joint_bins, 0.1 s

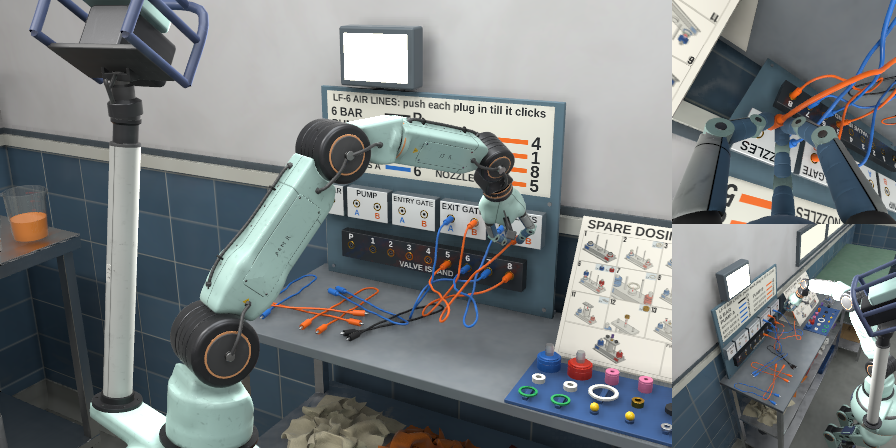R joints 16 25 72 25 46 -132, 669 -112 1085, 54 13 -83, -25 97 0, 4, tips 0 -20 145, 3 2 146, -6 1 147. Torso joints 230. Base. Camera -728 -995 1677, 67 67 -32, 70 -71 -3

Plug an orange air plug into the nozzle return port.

127 133 119 126 131 132 76 128 128 128 128 128 128 128 128 128 128 128 128 128
